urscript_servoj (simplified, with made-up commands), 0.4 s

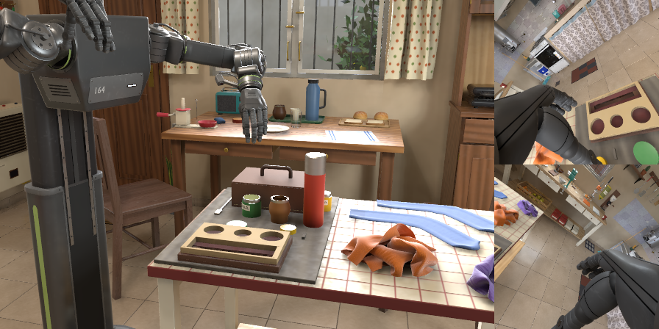R joints 25 116 0 124 105 -66 33, 398 -351 1284, 0 0 -100, 100 0 0, 81, tips 13 -10 103, 18 89 104, 3 90 105, -11 90 102, -24 88 86. L joints 71 54 -76 122 71 -58 14, 456 102 1054, 0 0 -100, -59 81 0, 81, tips 13 9 104, 18 -86 105, 3 -87 105, -10 -88 102, -24 -86 87. Torso joints 812. Base. Camera 1036 -952 1305, -47 84 -26, 88 48 0
right: servoj([0.4383, 2.0183, 0.0037, 2.1590, 1.8362, -1.1549, 0.5812])
right: rq_move(0)
right: set_thumb([0.013, -0.010, 0.103])
right: set_index([0.018, 0.089, 0.104])
right: set_middle([0.003, 0.090, 0.105])
right: set_ring([-0.011, 0.090, 0.102])
right: set_little([-0.024, 0.088, 0.086])
left: servoj([1.2442, 0.9486, -1.3300, 2.1318, 1.2477, -1.0148, 0.2485])
left: rq_move(0)
left: set_thumb([0.013, 0.009, 0.104])
left: set_index([0.018, -0.086, 0.105])
left: set_middle([0.003, -0.087, 0.105])
left: set_ring([-0.010, -0.088, 0.102])
left: set_little([-0.024, -0.086, 0.087])
set_torso([0.812])
set_base([0.000, 0.000, 0.0000])

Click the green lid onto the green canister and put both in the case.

left: servoj([0.9430, 0.9252, -1.4102, 2.1435, 0.7070, -0.9293, 0.6343])
left: rq_move(42)
left: set_thumb([0.013, -0.005, 0.106])
left: set_index([0.018, -0.078, 0.106])
left: set_middle([0.003, -0.083, 0.105])
left: set_ring([-0.010, -0.081, 0.102])
left: set_little([-0.024, -0.082, 0.089])
set_base([0.000, 0.000, -0.0003])
